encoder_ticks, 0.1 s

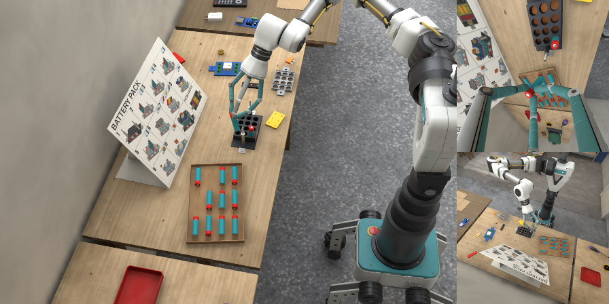R joints 104 56 -93 125 86 -59 -66, 608 -82 974, 33 43 -84, -75 66 5, 13, tips 0 -16 199, 8 5 197, -11 8 199. Torso joints 279. Base. Camera 380 973 2176, 15 -60 -79, -98 -17 -6
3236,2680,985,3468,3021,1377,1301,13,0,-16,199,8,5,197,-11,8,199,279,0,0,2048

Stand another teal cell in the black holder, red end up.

3223,2764,959,3554,2919,1380,1093,0,0,-9,197,7,4,196,-4,0,195,279,0,0,2048
